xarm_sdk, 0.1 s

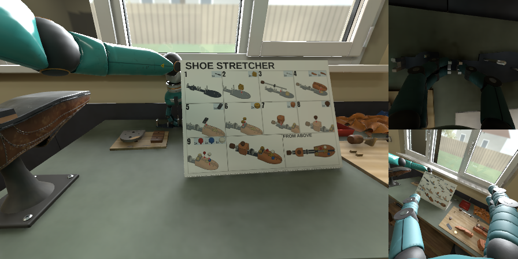R 479 -389 450, 42 90 -7, 86 -38 34, 126, tips 0 -75 146, 12 74 147, -12 74 147. L 615 485 30, 26 14 -96, 66 -75 7, 18, tips 0 19 145, 12 -15 146, -12 -16 146. Base. Head 39 24. Camera 179 58 259, 71 57 -41, 62 -78 0
right.set_servo_cartesian([478.6, -388.7, 449.5, 101.5, -69.9, 144.1])
right.set_gripper_position(850)
right.move_thumb(0.0, -74.9, 145.6)
right.move_index(11.5, 73.6, 146.7)
right.move_middle(-11.5, 73.6, 146.7)
left.set_servo_cartesian([614.7, 484.9, 29.8, 176.0, -16.5, 42.7])
left.set_gripper_position(119)
left.move_thumb(0.0, 19.1, 144.8)
left.move_index(11.5, -15.2, 146.5)
left.move_middle(-11.5, -16.2, 146.2)
base.move(0.0, 0.0, 0.0)
head.move(38.6, 23.9)

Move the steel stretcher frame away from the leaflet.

right.set_servo_cartesian([478.4, -388.9, 449.2, 101.5, -69.9, 144.1])
left.set_servo_cartesian([611.5, 482.3, 42.1, 176.0, -16.5, 42.5])
left.set_gripper_position(16)
left.move_thumb(0.0, -12.3, 128.3)
left.move_index(11.5, 11.0, 134.3)
left.move_middle(-11.5, 8.4, 135.0)
base.move(-0.1, 0.0, 0.0)
head.move(38.5, 23.9)
